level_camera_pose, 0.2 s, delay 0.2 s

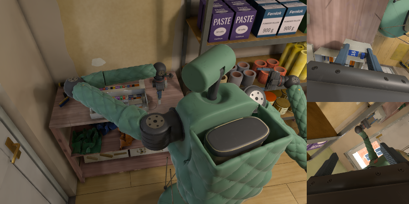R 615 867 1057, -99 -5 13, -10 92 -37, 110. L 18 1021 1097, 0 100 1, 14 1 -99, 44. Base. Camera 1139, -2 71 71, 100 2 0
R654717514401495513490592463110 L505755524500600501514501401044 B500500500

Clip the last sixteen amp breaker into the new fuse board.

L486747526500600500514500401032
